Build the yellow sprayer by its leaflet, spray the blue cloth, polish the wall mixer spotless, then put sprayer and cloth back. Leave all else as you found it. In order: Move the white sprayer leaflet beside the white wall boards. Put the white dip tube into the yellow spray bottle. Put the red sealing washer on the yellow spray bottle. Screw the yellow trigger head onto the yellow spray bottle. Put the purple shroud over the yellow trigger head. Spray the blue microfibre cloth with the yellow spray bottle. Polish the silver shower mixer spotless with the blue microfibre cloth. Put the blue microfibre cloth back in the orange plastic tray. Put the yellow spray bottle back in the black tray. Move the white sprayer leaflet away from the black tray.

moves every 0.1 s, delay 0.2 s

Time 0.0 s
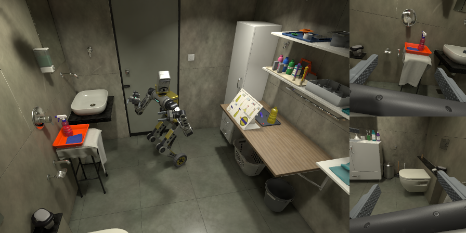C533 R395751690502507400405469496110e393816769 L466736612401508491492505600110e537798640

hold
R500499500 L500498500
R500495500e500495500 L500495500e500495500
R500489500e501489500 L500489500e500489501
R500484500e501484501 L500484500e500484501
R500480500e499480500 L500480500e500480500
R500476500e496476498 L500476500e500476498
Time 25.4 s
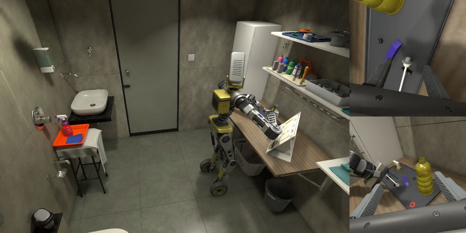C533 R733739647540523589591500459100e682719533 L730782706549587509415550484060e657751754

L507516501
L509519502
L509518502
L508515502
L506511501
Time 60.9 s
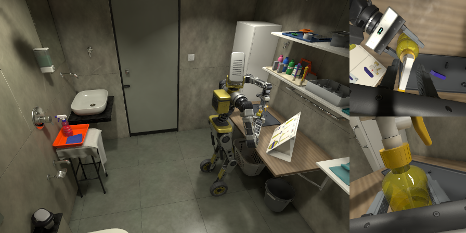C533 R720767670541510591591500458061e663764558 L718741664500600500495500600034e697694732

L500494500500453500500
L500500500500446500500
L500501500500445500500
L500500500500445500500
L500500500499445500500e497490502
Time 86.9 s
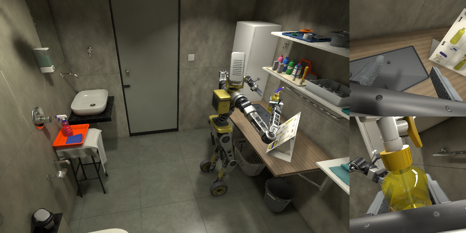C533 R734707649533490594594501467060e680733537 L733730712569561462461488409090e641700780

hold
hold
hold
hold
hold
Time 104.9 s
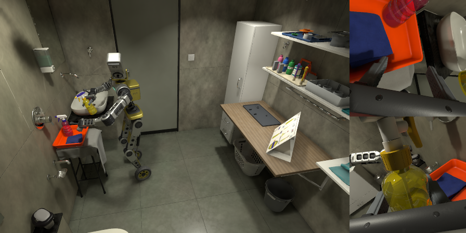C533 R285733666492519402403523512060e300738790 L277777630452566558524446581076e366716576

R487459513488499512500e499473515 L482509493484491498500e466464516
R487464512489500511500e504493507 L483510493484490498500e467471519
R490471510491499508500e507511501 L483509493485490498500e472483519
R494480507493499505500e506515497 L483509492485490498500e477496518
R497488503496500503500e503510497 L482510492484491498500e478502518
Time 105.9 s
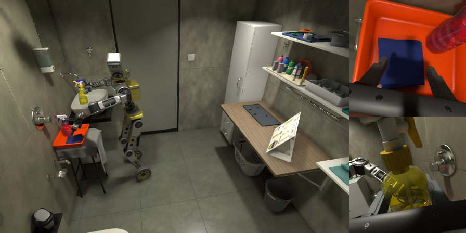C533 R277708674493491401400500507060e301733795 L258788623447585501493495600076e340702592

L494509499
R500499500 L497504500
hold
hold
hold
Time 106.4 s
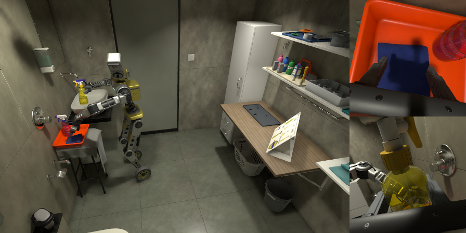C533 R277708674493492401400500507060e301733795 L254795622447585495491500600076e336708597

L500507499499500500490
L500516499
L501524500
L500527500e500524506
L500524500e500524506
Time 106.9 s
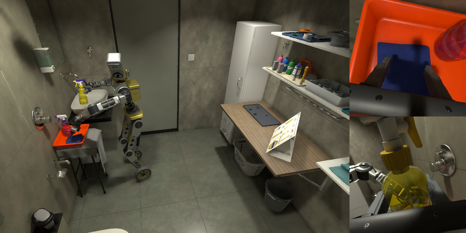C533 R277708674493491401400500507060e301733795 L253799622447585495491500600066e335712599

L500518500e502516504
L500511500500500500500
L501507500
hold
L501503500
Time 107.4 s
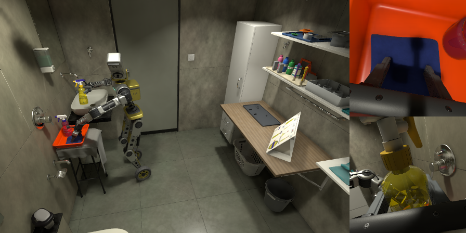C533 R277708674493491401400500507060e301733795 L253809622447585495491500600065e336720601

hold
hold
L501502500500500499493
L501503500
L501504500500499500493
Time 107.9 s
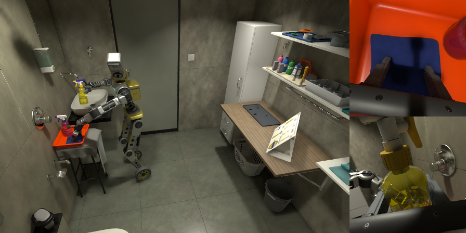C533 R277708674493491401400500507060e301733795 L253809622447585495491500600061e336720601

hold
L501504500500500499493
hold
L501504500500500499493
hold
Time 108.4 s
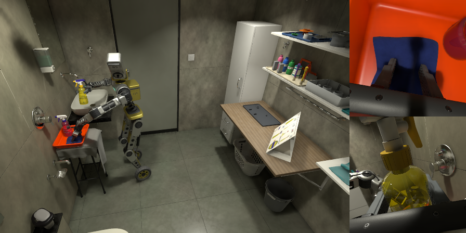C533 R277708674493491401400500507060e301733795 L253810622447585495490500600045e335720601

L502505499500500500493
hold
L502504499500500499493
L502505499
L502506499500500499493
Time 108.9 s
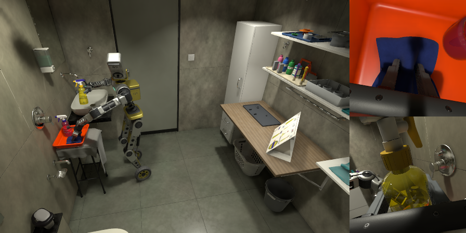C533 R277708674493491401400500507060e301733795 L253810622447584495491500600026e336721601

hold
L502505499500499499493
hold
L502506500499500499493
hold
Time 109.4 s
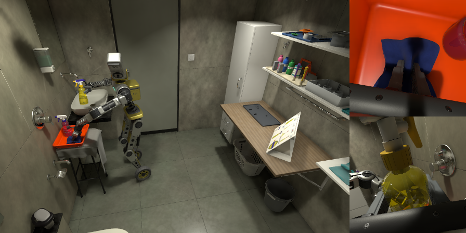C533 R277708674493491401400500507060e301733795 L253810622447584495490500600017e336721601

L502505499
L502505499
L502505499500500499494
L502506499500500499504
hold
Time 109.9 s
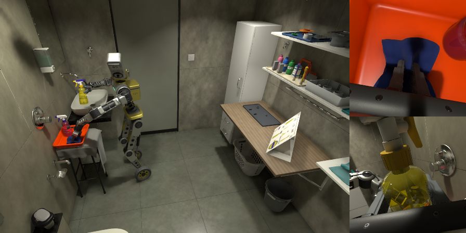C533 R277708674493491401400500507060e301733795 L253810622447584495490500600015e336721601

hold
hold
hold
L502499499500500499490
L502490499
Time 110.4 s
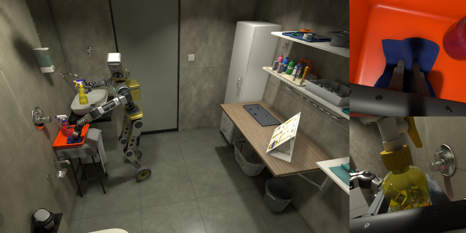C533 R277708675493491401400500507060e301733795 L253810622446584495490500600015e336721601

L501476499500500500493
L500462499499500501493
L499452497499499504493e507470484
L499448497499499507500e510469483
L499446496499499509500e512473483
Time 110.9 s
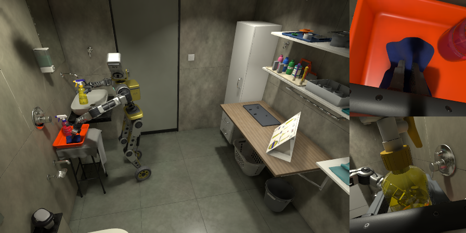C533 R277708674494491401400500506060e301733795 L253798621446584494490500599013e338711595

L498445495498498510500e514475484
L498445495498498511500e516476485
L498444495498498511500e515478487
L499445495498498510500e515478489
L498444495499498511500e513478492
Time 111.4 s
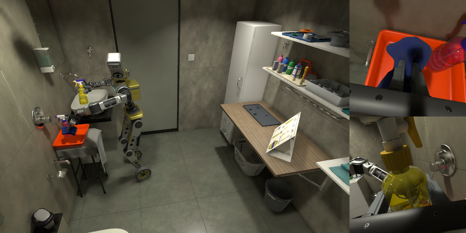C533 R277708674494491401400500506060e301733795 L253771619433574491487501599013e344700588

L498445495499498511500
L499444494498498511500
L499444494498498510500e514480495
L499444495498498511500e512481497
L499446496498498510500e511483498
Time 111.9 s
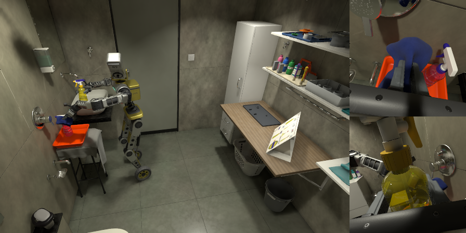C533 R277708674494491401400500506060e301733795 L252738616419557486484501599013e354687583

L499450496498498510500e510486498
L499461496499498508500e508488499
L500474497499499505500
L500488498500499502500
L500496499500499501500
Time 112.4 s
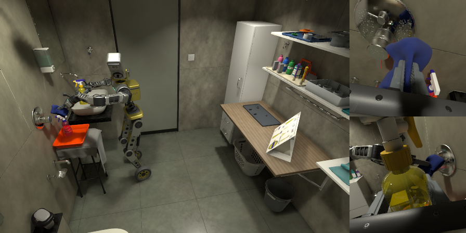C533 R277708674493491401400500507060e301733795 L252713614411543483481500598013e359680582

hold
hold
hold
hold
hold
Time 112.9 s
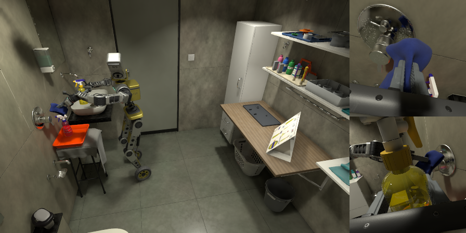C533 R277708674493491401400500507060e301733795 L252711614411542482481500598013e359679582

L492499497500498499500
L482498494501496499500
L469496490501494498500
L461495486501492497500e471496523
L460495486501492497500e470497526
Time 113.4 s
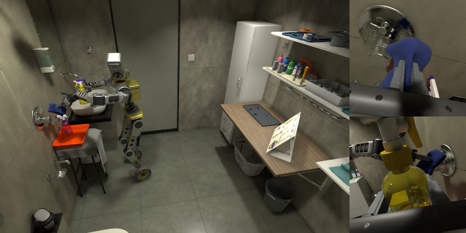C533 R277708674493491401400500507060e301733795 L246711612412543480477500597013e353679585

L464495487500494498500e473501524
L471497490500496499500e480505519
L478498493e485505515
L485499495e490504510
L490499497e494502507
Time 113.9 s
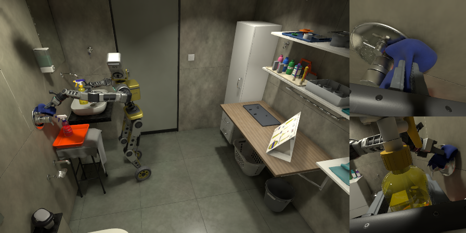C533 R277708674493492401400500507060e301733795 L228709606417548472468500595013e340680597

L495500498
L498500499500499501500
hold
hold
hold
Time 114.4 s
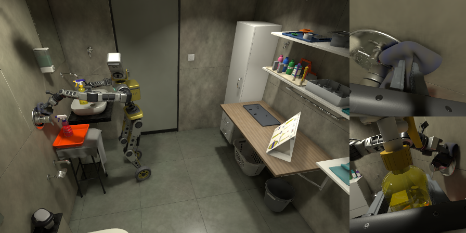C533 R277708674493491401400500507060e301733795 L224709605416547472468500595013e339681598

hold
L499503499
L499511499
L499522499
L499533499
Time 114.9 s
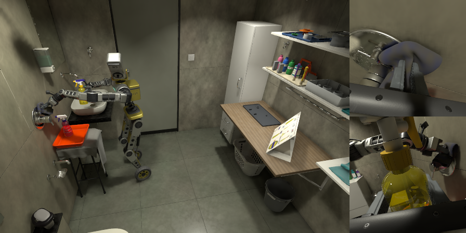C533 R277708674493491401400500507060e301733795 L224709605416547472468500595013e339681598

L499539499
L499541499
L499541499
L499541499
L499535499
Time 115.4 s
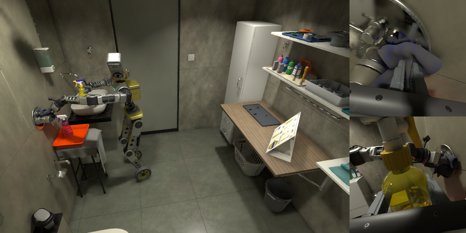C533 R277708674493491401400500507060e301733795 L224727605416547472468500595013e337691597

L499521499
L499501499
L499480499
L499465499
L499458500
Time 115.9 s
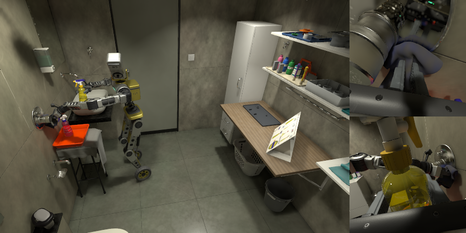C533 R277708674493492401400500507060e301733795 L224737605416547472468500595013e336695597

L499458500
L498458500
L499463499
L499476500
L498495499
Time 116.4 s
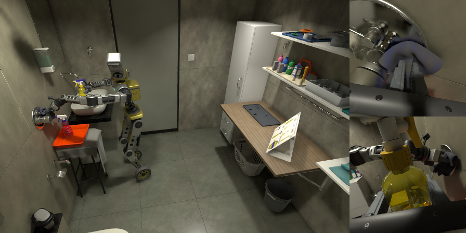C533 R277708674493491401400500507060e301733795 L224717605416547472468500595013e338686597

L498517499
L499533499
L499541498
L499542498
L499542498
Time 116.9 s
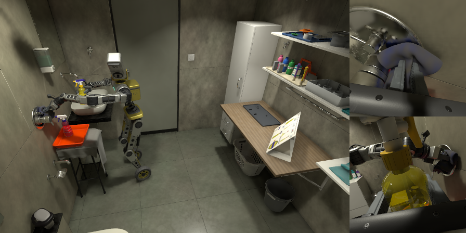C533 R277708674493492401400500507060e301733795 L224722605416547472468500595013e337691597

L499539499
L499532499
L499522499
L499511499
hold
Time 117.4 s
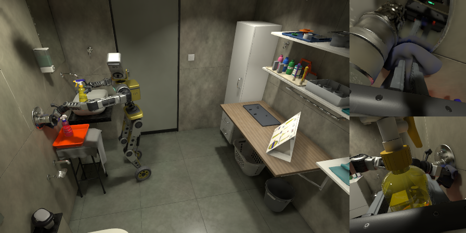C533 R277708674493492401400500507060e301733795 L224741604416547472468500595013e336701597

hold
hold
hold
hold
L507493501500500500500
